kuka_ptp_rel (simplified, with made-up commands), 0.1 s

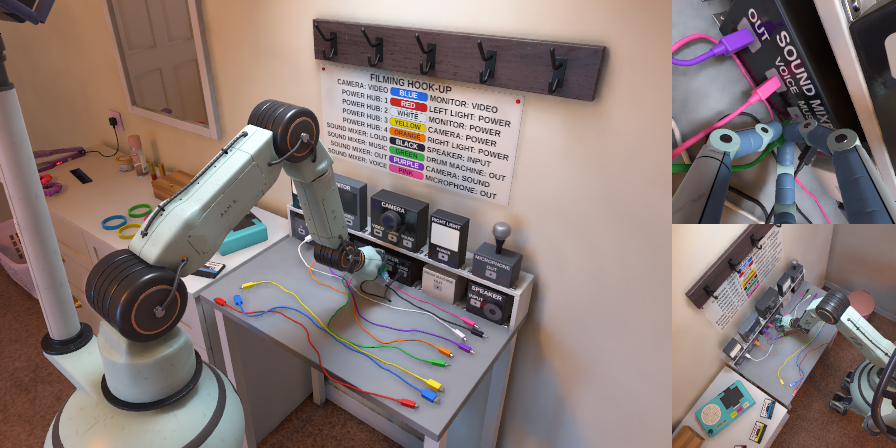R joints 3 53 109 -6 -36 63, 636 -17 48, 76 2 -65, 34 -86 37, 7, tips 0 -11 146, 8 4 143, -12 9 146. Torso joints 318. Base. Camera -289 -666 863, 65 56 -51, 64 -77 -4

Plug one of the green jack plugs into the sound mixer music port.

PTP_REL {A1 -0.05, A2 -0.02, A3 -0.24, A4 0.03, A5 0.26, A6 0.02}
GRIP(0.0)
